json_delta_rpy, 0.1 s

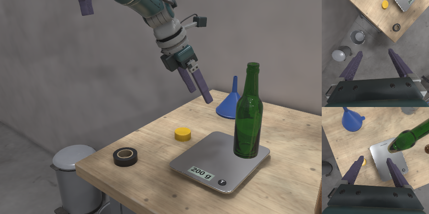R 302 -358 161, 41 -20 -89, -43 -90 0, 71. L 237 -29 347, 0 -15 -99, -71 -70 11, 80. Camera -292 -763 446, 68 61 -41, 66 -75 -4

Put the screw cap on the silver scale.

{"right": {"position": {"x": 2.1, "y": 14.7, "z": -7.8}, "rotation": {"roll": -0.1, "pitch": 0.0, "yaw": 2.0}, "grip": 0.92}}
